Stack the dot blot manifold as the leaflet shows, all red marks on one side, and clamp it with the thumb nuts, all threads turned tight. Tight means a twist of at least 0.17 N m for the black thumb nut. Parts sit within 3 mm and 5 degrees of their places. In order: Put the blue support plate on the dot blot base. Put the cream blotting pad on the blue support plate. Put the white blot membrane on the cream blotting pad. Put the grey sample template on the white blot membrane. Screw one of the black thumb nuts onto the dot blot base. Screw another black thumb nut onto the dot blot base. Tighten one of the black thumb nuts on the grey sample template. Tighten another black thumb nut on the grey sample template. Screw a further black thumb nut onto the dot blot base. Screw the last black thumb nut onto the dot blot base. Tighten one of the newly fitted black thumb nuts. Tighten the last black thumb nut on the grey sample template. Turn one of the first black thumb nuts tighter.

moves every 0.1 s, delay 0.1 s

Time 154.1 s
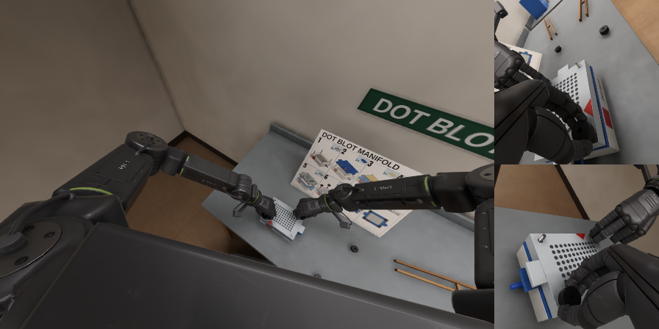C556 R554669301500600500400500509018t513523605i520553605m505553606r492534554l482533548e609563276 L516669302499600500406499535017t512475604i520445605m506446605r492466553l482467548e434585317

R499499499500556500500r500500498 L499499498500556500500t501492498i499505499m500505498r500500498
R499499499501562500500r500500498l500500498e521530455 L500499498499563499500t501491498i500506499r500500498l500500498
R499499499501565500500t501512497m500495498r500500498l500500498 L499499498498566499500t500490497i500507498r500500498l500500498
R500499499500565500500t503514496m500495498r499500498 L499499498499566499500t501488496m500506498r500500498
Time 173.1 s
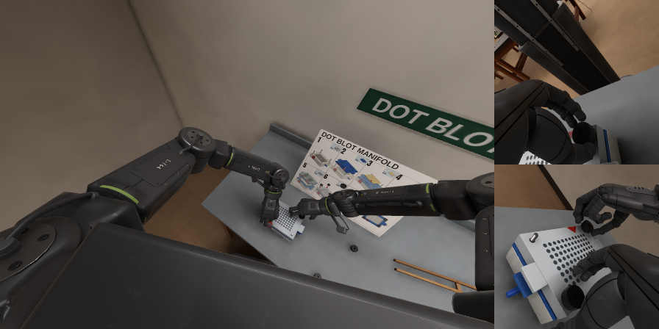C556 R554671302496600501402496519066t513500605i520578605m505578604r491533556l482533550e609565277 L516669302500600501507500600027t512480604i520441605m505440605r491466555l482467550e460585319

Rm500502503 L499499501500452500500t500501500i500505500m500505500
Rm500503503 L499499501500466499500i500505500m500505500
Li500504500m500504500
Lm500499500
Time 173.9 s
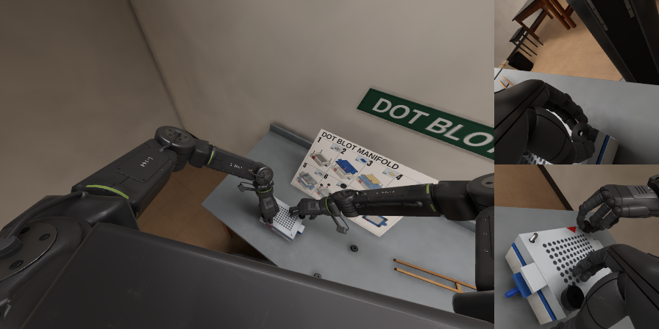C556 R554671302496600501402496519066t513500605i520578605m505577605r491533556l482533550e610565276 L516669302500600500463500593017t513476604i520447605m505446605r492466554l482467549e449585320

Rm500505503 L499500500500516500500t501484495i498510496m500508496r500500498l501500498
Rm500506503 L500499500500526500500r500500498
Ri501499501 L500499500500533500500r500500498l500500498
R501512499m500507504 L499499500500537500500m500508497r500500498l500500498
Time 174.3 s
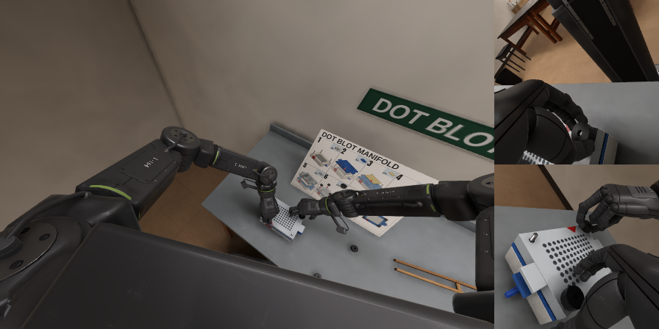C556 R554671302496600502402496519066t513500605i519580605m506577604r491533556l482533550e610565276 L516669302500600500488500599017t515477604i519447605m505447604r492467552l483467547e455585319

L499499500500537500500
Ri500499500 L499499500500532501500t498484494i499509497r500500498l500500498
Rm499508504 L500499500500525501500r500500498
L500500501500515500500t497481493i499510497m500508497r500499498l500499498
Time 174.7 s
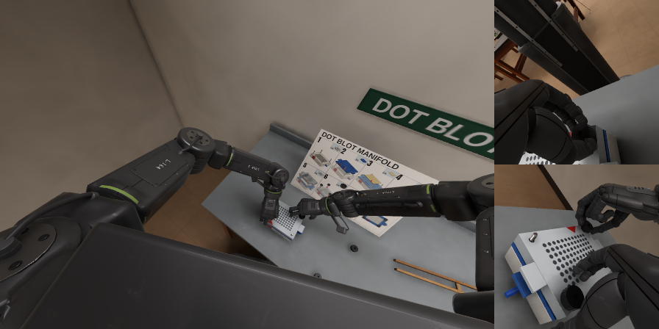C556 R554671302496600502402496519066t513500605i520579605m506578605r491533556l482533550e610565276 L516669302500600500527500596016t516477604i519448605m505448604r492467549l482467544e465585318

Rm499508503 L500500501500507500500t497478492i499511496m499509496
Lt497476490i498513495m499511495
Rm499508503 L499499500t496476490r500499499l500499500
Lt496474490i498515495m500513495
Ll500499500
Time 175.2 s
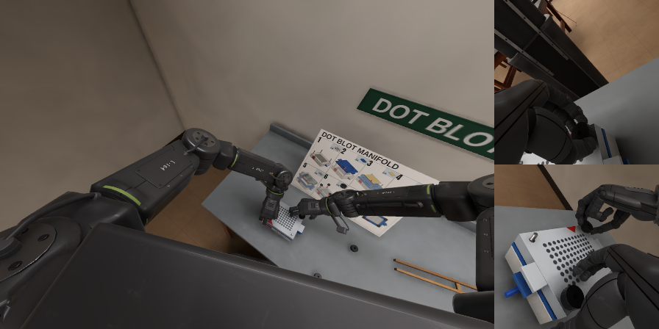C556 R554671302496600502402496519066t513500605i520578605m506578605r491533556l482533550e610565276 L516669302500600500532500595015t516476604i519448605m504447604r492465548l482466543e466585318

Rm499509503 Lt497480493i499511496m500510496
Lt499493498i499503499m500503499
L500499500500499500500t500500499i499498500m500499500l500501500
L500499500500498500500t500501500i499498500m500498500
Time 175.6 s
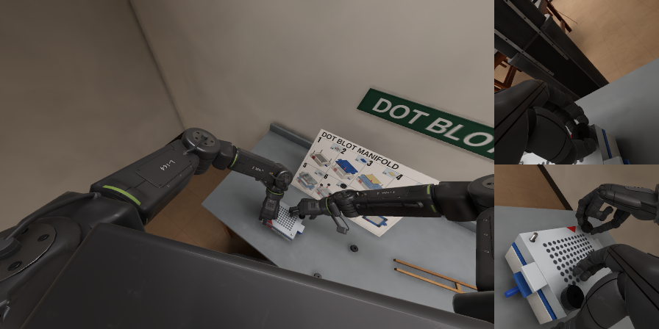C556 R554671302496600502402496519066t513500605i520578605m505578605r491533556l482533550e610565276 L516669302500600500532500595017t516477604i520448605m504447605r492465547l482465543e466584318

Lt500501500i499498500m500498500
Lt500501500i499497500m500498500
Lt500502500i500496500m500497500
Lt499503499
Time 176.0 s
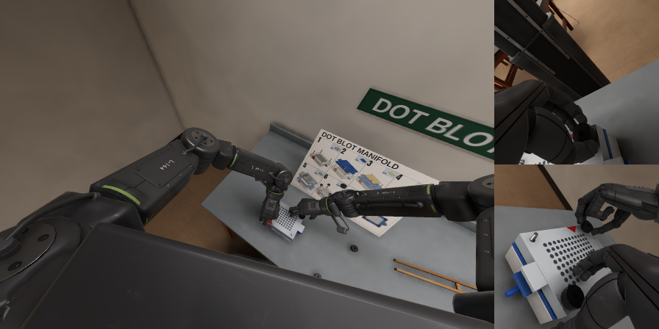C556 R554671302496600502402496519066t513500605i520579605m505579605r491533556l482533550e610565276 L516669302500600500531500595022t516479604i519445605m504445605r492465547l482466543e466584318

Rm499508503 L499500501
Lt499501500i500498500m500498500r500500503l501500503
Lt498500501i500498500m501498500r500501503
Lm501498500l500501502
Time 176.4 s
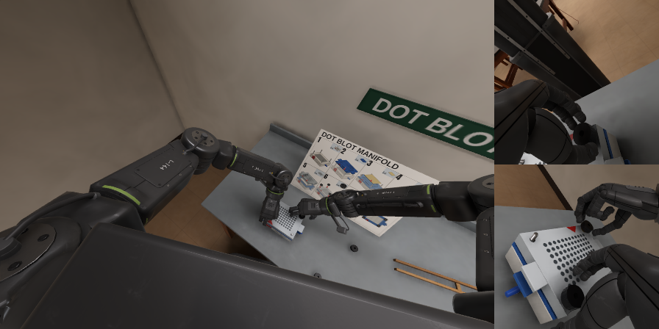C556 R554671302496600502402496519067t513500605i520579605m505579605r491533556l482533550e610565276 L516669302500600500531500595027t515482603i519442605m504442605r492465549l482466544e466584318

L499501501t498500501m501498500r500501505l500501504
L499501502
hold
hold
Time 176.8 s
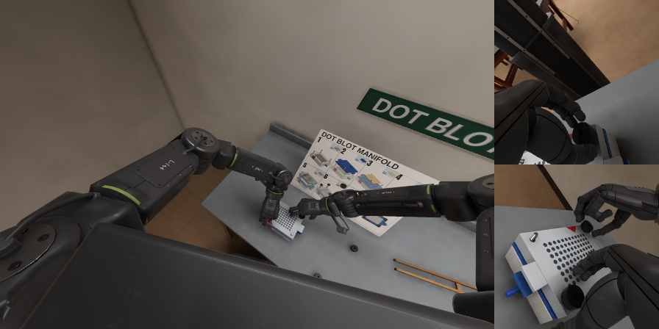C556 R554671302496600502402496519067t513500605i520579605m505579605r491533556l482533550e610565276 L516669303500600500531500595029t513482605i519441605m505440605r492467554l482467549e466585318

Lr500500501l500500501
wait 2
Rm498507503 L499501500500494500500
L499501500500486500500
L499501500500473499500
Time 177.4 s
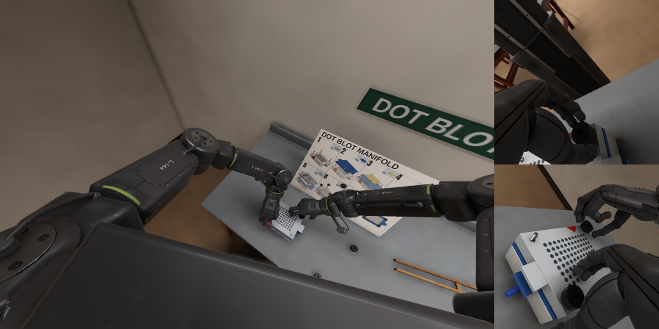C556 R554671302496600502402496519067t513500605i520579605m505579605r491533556l482533550e610565276 L516669303499600500525500597029t513482605i519441605m505440605r492466555l482467550e464585318

L499501501500462499500t500496500i500502500m500503500
L499501501500455499500t500494500i500505500m500505500
R500512499 L499500501499454500500t500494500m500505500e463498505
L499499500499467500500t500495500i500505500m500505500
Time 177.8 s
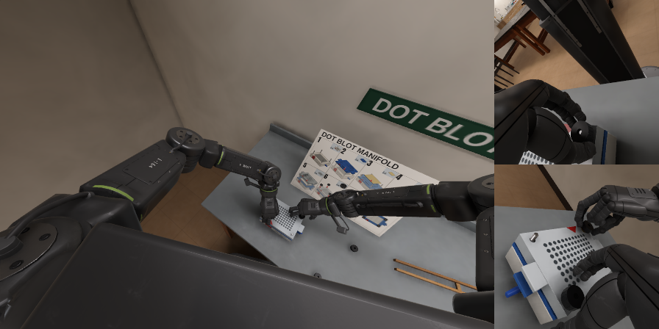C556 R554671302496600502402496519066t513500605i520579605m505578605r491533556l482533550e610565276 L516669303500600501477499597021t513478605i519444605m505444605r492466555l482467550e453585320

Lt500500499i500505500m500505500
Lt501493498i500502499m500503499
L500500501500499499500t502482494i499507497m499507496r500499498l500500498
Lt503472490i498511496m499511494r500500497l501500498
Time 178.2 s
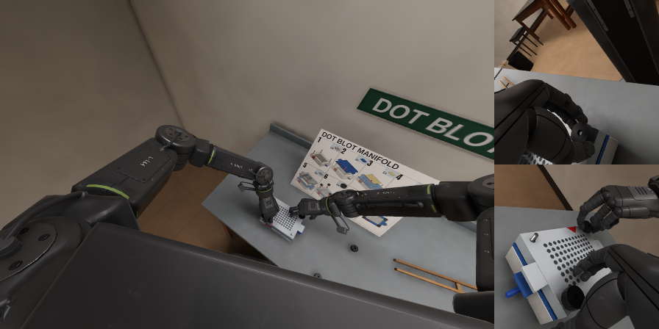C556 R554671302496600502402496519066t513500605i520579605m505578605r491533556l482533550e610565276 L516669303499600500463500593018t513476604i520446605m505445605r492466555l482467550e450584320

Rm499507504 L500500501500501499500t502479493i499509497m499509496
L500500500500508500500t502477492i499510497m500511496r500500498l501499498
L500500500500517500500t502475490i498512496m500512495r500500498
L500500500500526500500t502477491i498511496r500500498l500500498
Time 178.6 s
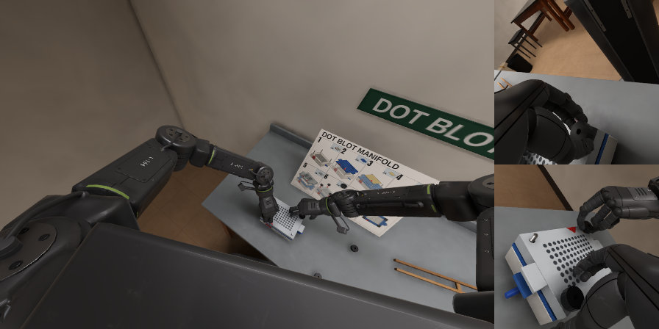C556 R554670302496600502402496519066t513500605i520579605m505578605r491533556l482533550e610565276 L516669303500600500470500595016t514475604i520446605m505446605r492466552l483466547e452585320

L500500500500533500500t501479492i498510497m500510496r499500498l500500498
Rm499509503 L500500500500537500500t500477491i499511496m500511495r499500498
L499500500500537500500t499474489i499513496m500512495r500500498l500500498
L499500500500532500500t498473488i499514495m499512494r500499498
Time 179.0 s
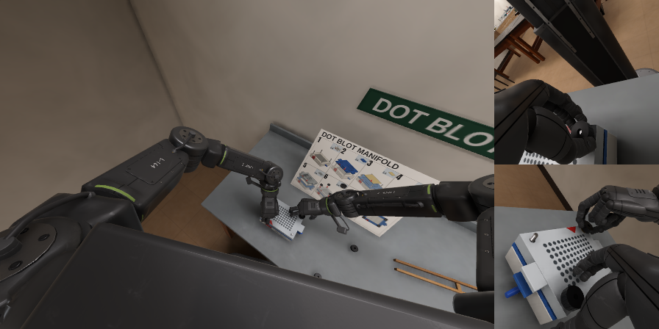C556 R554670302496600502402496519066t513500605i520579605m505578605r491533556l482533550e610565276 L516669303500600500510500599016t516475604i520446605m505447605r492466549l482466545e461585319

L499500500500525501500l500499498
L499500500500516501500t497473488
hold
Rm499508502 Lt496473488r500499499
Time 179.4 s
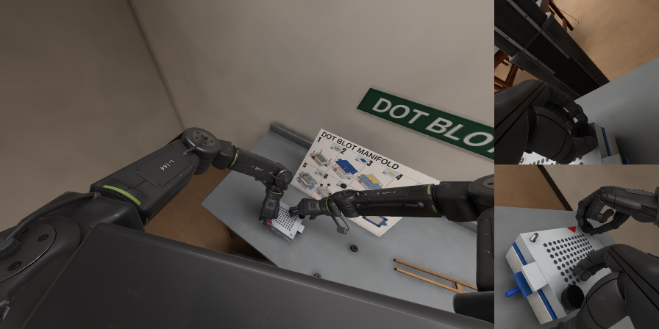C556 R554670302496600502402496519067t513500605i520579605m505579605r491533556l482533550e610565276 L516669303500600500533500595015t516474604i520446605m504447604r492465548l482466543e466584318

hold
hold
L499500500500494500500t497486495i499507498m501506498
L499500500500488500500t501500500i500499500m500501500r500501500
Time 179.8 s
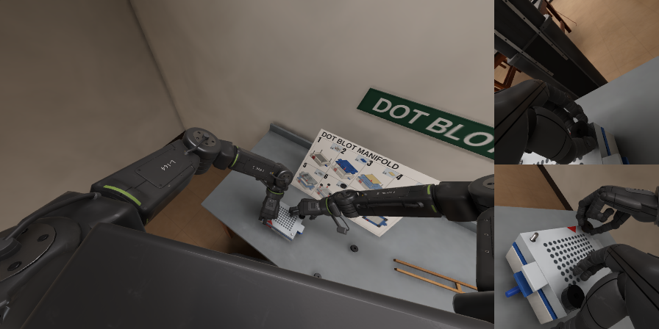C556 R554671302496600502402496519067t513500605i520579605m505579605r491533556l482533550e610565276 L516669303499600500532500595016t515475604i521446605m504447605r492465547l482465543e466584318

L499500500500483499500t501501500m500499500
L499500500500481499500t501501500i500498500m499499500
L499500500499474499500t501501500i500498500m500498500
Rm500508503 L499500500499466500500t501502500i500497500m500497500
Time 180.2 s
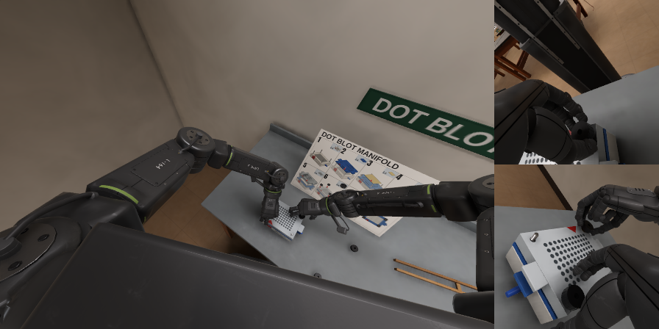C556 R554671302496600502402496519067t513500605i520579605m505579605r491533556l482533550e610565276 L516669303500600500509500600021t516478605i521444605m504445605r492466547l482466543e461585319

L498500500499461500500t499505500i500496500m500495500r500500503l500500501
L499500500500461500500t498504500m501497500l500501504
L499500501500472500500t497502500i499498500m501498500r500501506
Rm499507503 Ll500501502
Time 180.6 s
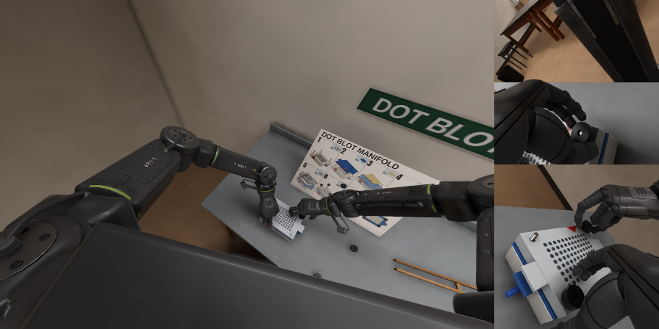C556 R554671302496600502402496519067t513500605i520579605m506579605r491533556l482533550e610565276 L516669302499600500466500594028t514482605i520441605m505441605r492466551l482466546e450585320

Ll501501503
Lt499496500i500502500m501502500r500500503l501501504
L499500500t499494500i500504500m500505500
Li500504500
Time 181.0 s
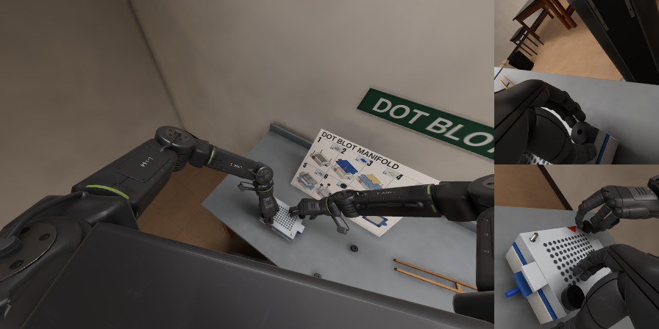C556 R554671302496600502402496519067t513500605i520579605m505579605r491533556l482533550e610565276 L516669303500600500463500593024t513479605i520442605m505442605r492467555l483468550e449585320

Lt500495500i500504500m500505500
Lt501500500i500504500m500505500
Li500504500m501500500
Lt501492498i500502500m500503499
Rm499507504 Lt502480494i499506498m500507497r500500498l500500498
Lt503471489i498511496m499512495
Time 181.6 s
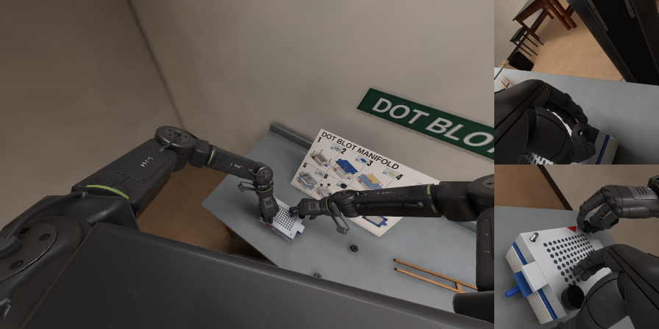C556 R554671302496600502402496519067t513500605i520579605m505579605r491533556l482533550e610565276 L516669303500600500463500593019t512477605i520446606m505445605r492467556l483468550e449585320

Lt502478492i498509497m499510496r500500497
Rm499507503 Li499510497m499511496l501500498
Rm499507503 Lr500500498
Lt504477491i499511496m500511495r500500498l501500498
Lt504476491m500511495r500500498l500500498
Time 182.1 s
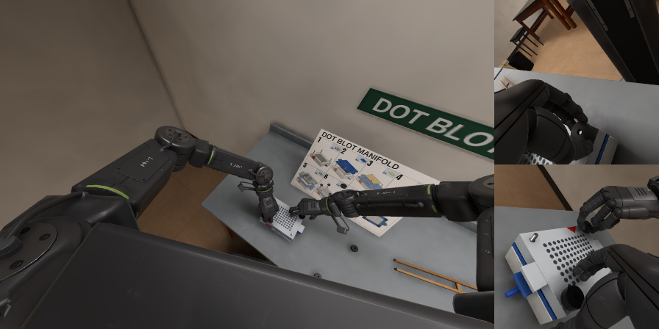C556 R554670302496600502402496519066t513500605i520579605m505578605r491533556l482533550e610565276 L516669303500600500463500593016t512475604i520446605m505447605r492467551l483468546e449585320

L499500500500501499500t504474490i498512496m500512495r500500498l500500498
Rm499507503 L499500500500508499500r500500498l500500498
L499500500500516500500r500500498
Rm499508503 L499500500500526500500t504473489m500512494l500499499
L499500500500533500500t504470487i498514495m500513494r499499498l500499499
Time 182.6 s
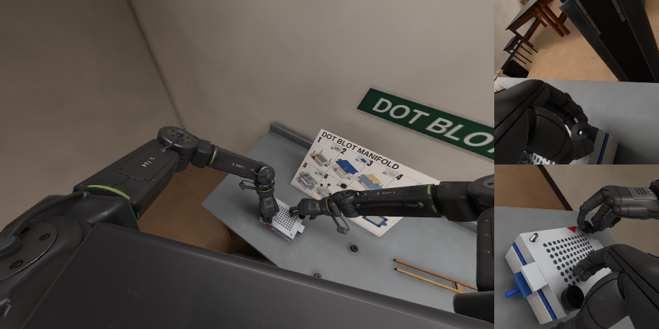C556 R554670302496600502402496519067t513500605i520579605m505579605r491533556l482533550e610565276 L516669303500600500478500597016t514475605i520446605m505447605r492467549l483467544e453585320

L499500500500537500500
L499500500500537500500t500471487i497514495l500499499
L498500500500532501500r500499499
L498500500500526501500
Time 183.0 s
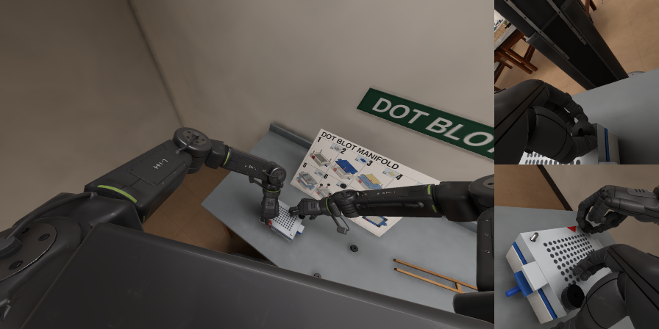C556 R554670302496600502402495519067t513500605i520579605m505579605r491533556l482533550e609565276 L516669303500600500519500598014t519474604i520446605m504449605r491466548l482466543e462585318

L497500500500516500500t494472487m500510495r500499499l500499500
L497500500500508500500
hold
Lt493472487m501510495r500499500
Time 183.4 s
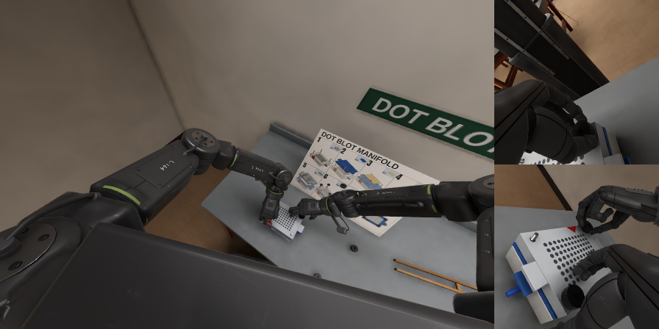C556 R553670302496600502402496519067t513500605i520579605m505579605r491533556l482533550e609565276 L516669302500600500532500595014t518474604i519446605m503449604r492465547l482465543e466585317

hold
L499500500t492472487
hold
Rm498507503 Lt491472487
hold
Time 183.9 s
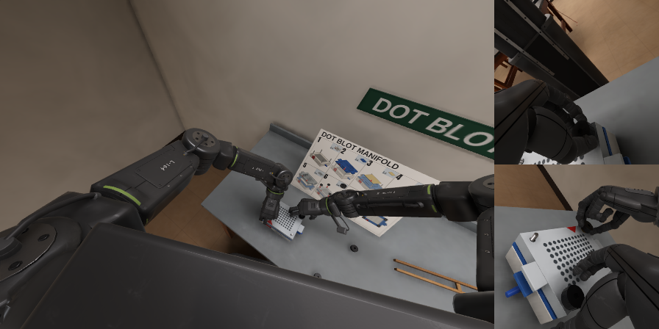C556 R554670302496600502402496519067t513500605i520579605m505579605r491533556l482533550e610565276 L516669302500600500532500595014t518474604i519446605m503449604r492464547l482465543e466585317

hold
Lt491472487
hold
hold
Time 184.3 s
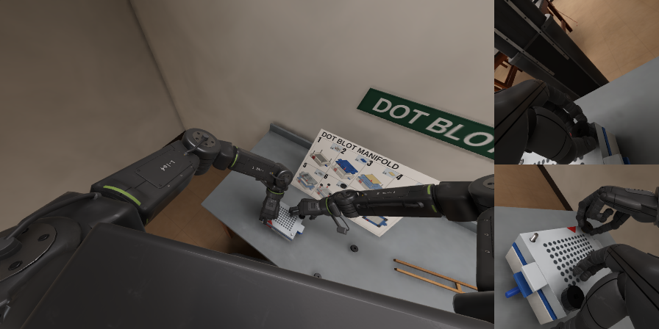C556 R554670302496600502402496519066t513500605i520579605m505579605r491533556l482533550e610565276 L516669303500600500532500595015t515475604i519446605m504448605r492464547l482465543e466585317

L500500500500499500500t493473488i499513495
L499500500500494500500t496487496i499507498m501505498
L498500500500489500500t501500500i499500500m500501500
Rm499508503 L498500500500484500500t500501500i499499500m500499500
